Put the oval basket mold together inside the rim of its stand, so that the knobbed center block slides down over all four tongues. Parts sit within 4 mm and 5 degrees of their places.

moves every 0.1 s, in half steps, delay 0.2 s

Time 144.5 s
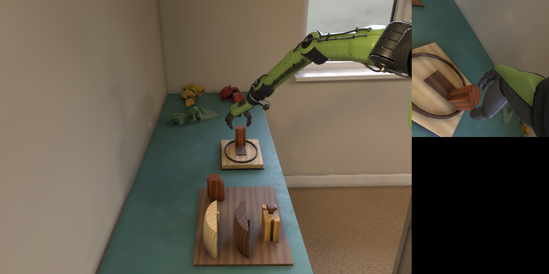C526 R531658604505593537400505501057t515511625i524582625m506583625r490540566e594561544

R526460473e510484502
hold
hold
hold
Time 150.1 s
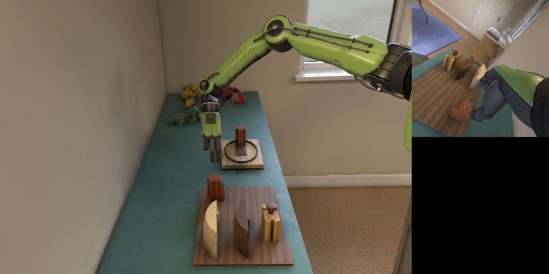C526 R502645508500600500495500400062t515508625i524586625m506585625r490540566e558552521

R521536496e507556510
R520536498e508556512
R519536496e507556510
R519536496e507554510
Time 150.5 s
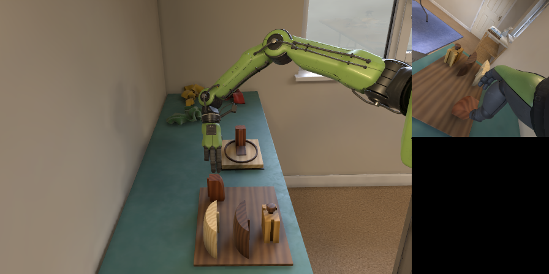C526 R502655508500600500495500400062t515508625i524586625m506585625r490540566e558563521

R520534495e507554510
R520532495e507554510
R519528496e507554510
R519522496e507550510
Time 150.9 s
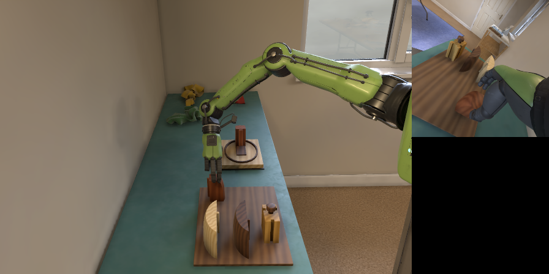C526 R502665508500600500495500400062t515508625i524586625m506585625r490540566e558572521

R520510498e507536510
R521498496e507520510
hold
hold
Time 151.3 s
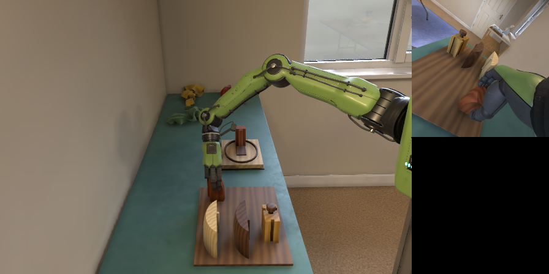C526 R502671508500600499495499400062t515508625i524586625m506585625r490540566e558578521

hold
Rt500502500i500497500m500497500
Rt500505500i500495500m500495500
Ri500495500m500495500
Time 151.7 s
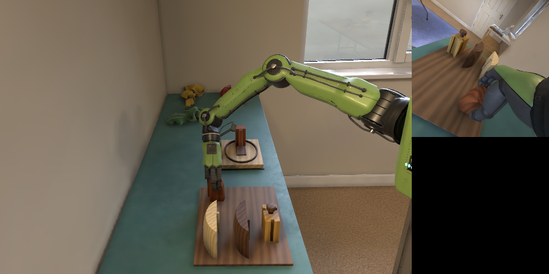C526 R502671508500600499495499400062t515508625i524585625m506585625r490540566e558578521

Rt500504500i500495500m500495500
Rt500504500i500495500m500495500
Rt500504500i500495500m500495500
Rt500504500i500495500m500495500
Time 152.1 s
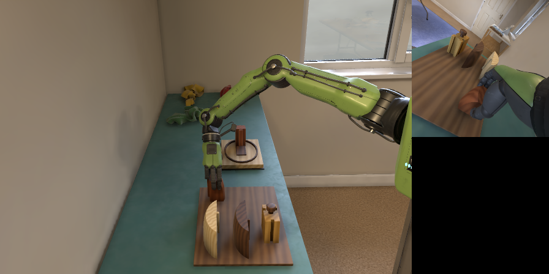C526 R502671508500600499495499400050t515514625i524578625m506578625r490540566e558578521

Rt500504500i500495500m500495500
Rt500504500i500495500m500495500
Rt499500500i501500500m500499500
Rt500509499i500497500m500497499r500500499
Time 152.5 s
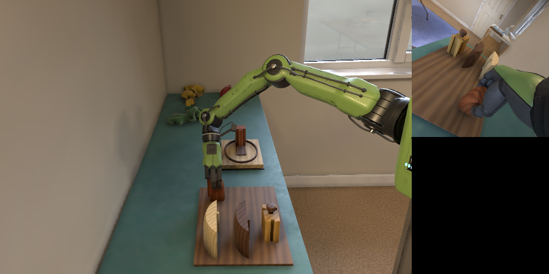C526 R502671508500600499495499400041t515517625i524573625m506573626r490540566e558578521

Rt501519496i499492498m500492497r500500497
Rt502527493i498488497m499487496
Ri498488497r500500497
Rt502526493i499486497m499486495r500500497
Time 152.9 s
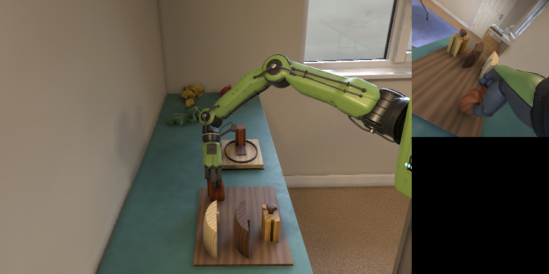C526 R502671508500600499495499400038t515519624i524573625m506573625r490540563e558578521

hold
Rr500500497
hold
R521486496m500486496r500501497
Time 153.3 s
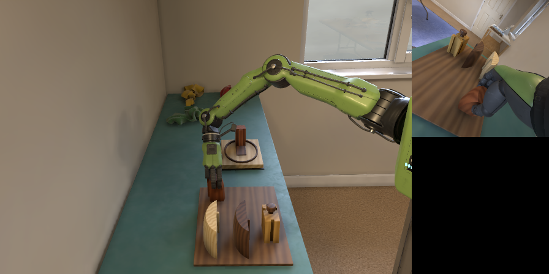C526 R502671508500600499495499400038t515519624i524573625m506573625r490540560e558578521

R521476496e507498510
R521466496e507486510
R523456495r500501499e507476510
R523446495e507470510
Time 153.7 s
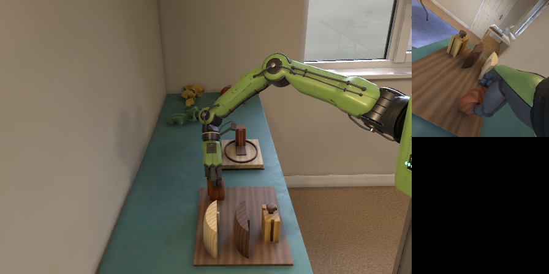C526 R502668508500600499495499400038t515519624i524572625m506573625r490541557e558576521

R521438496e507464510
R521432496r500501499e507464510
R523434495e507464510
R524438494e507466510
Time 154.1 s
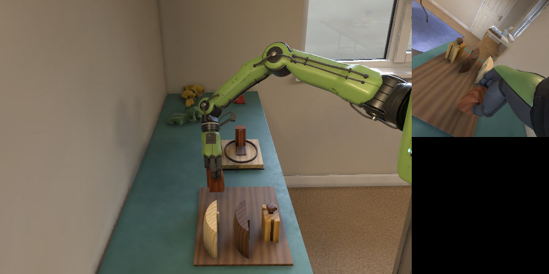C526 R502658508500600498496499400038t515519624i524572625m506573625r490542556e558566521

R524442494e507466510
R524444497e507466510
R524444497e507468510
R526440495e507466510
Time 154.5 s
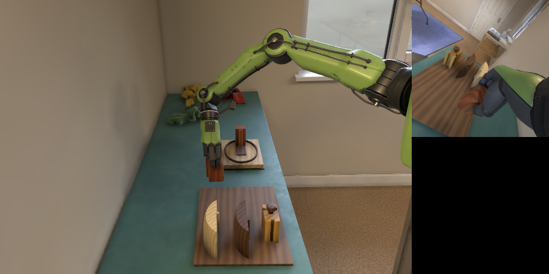C526 R502647508501600498496498400038t515519624i524572625m506573625r490543556e558556521

R524440494e507466510
R524442494503500503500e507466510
R526444495e507468510
R524442497e507468510
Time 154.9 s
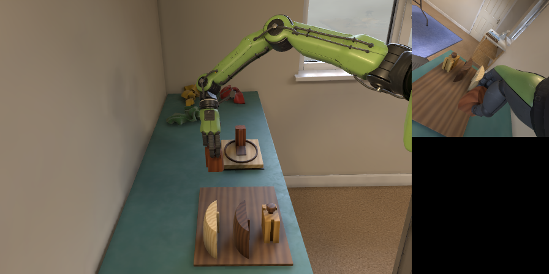C526 R502637508500600498496498400038t515519624i524572625m506573625r490543556e558546521

R524440497e507468510
R526440495e507466510
R526442495e507468510
R526442495e507468510
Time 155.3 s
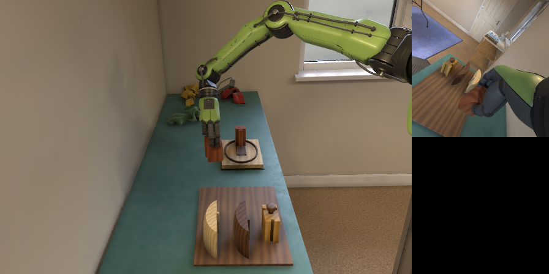C526 R501627508500600498496498400038t515519624i524572625m506573625r490543556e558536521

R526442495e507468510
R527446494e508468512
R527454494e508470512
R526464495e508482512
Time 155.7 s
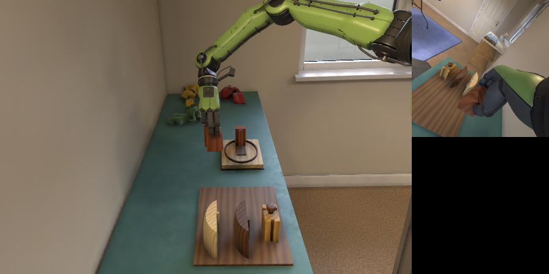C526 R501618508500600498496498400038t515519624i524572625m506573625r490543556e558526521

R523474495e507496510
hold
hold
R523486495
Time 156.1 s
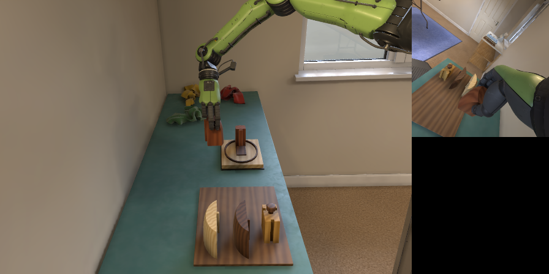C526 R502615508500600499496499400038t515519624i524572625m506573625r490543556e558521521

Rt503526493i498486497
hold
B500500496
B500500484
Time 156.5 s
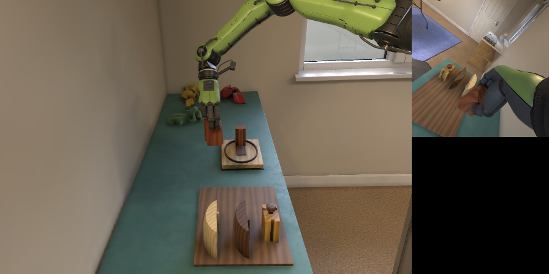C526 R502614508500600499496499400038t516519624i524572625m506572625r490543556e558522521

B500500466
R527488499 B500500450
R528486501 B500500441
R527486499 B500500438
